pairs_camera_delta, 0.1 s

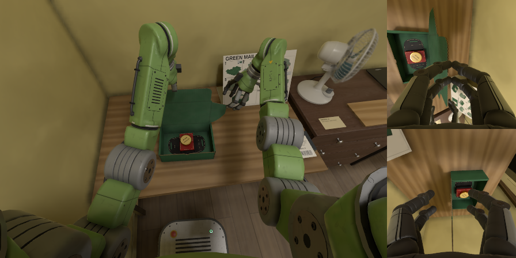R 164 -130 762, -42 54 73, 6 82 -57, 65, tips 19 -40 147, 18 40 146, -18 40 146, -18 -41 147. L -90 -173 656, -3 14 99, -6 -99 14, 0, tips 18 7 146, 18 -7 146, -18 -6 146, -18 7 146. Base. Camera 817, 0 -55 -84

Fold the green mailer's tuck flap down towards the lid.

R: position x=-1 y=+1 z=+0 rotation rx=-0.1 ry=+0.1 rz=+0.1 grip=+1 index index_x=+0 index_y=+1 index_z=+0 middle middle_x=+0 middle_y=+1 middle_z=+0 ring ring_x=+0 ring_y=-1 ring_z=+0 | L: position x=-1 y=+0 z=+0 thumb thumb_x=+0 thumb_y=-2 thumb_z=-1 index index_x=+0 index_y=+4 index_z=-2 middle middle_x=+0 middle_y=+4 middle_z=-2 ring ring_x=+0 ring_y=-4 ring_z=-1 | base forward=+0 left=+0 turn_left=+0.0
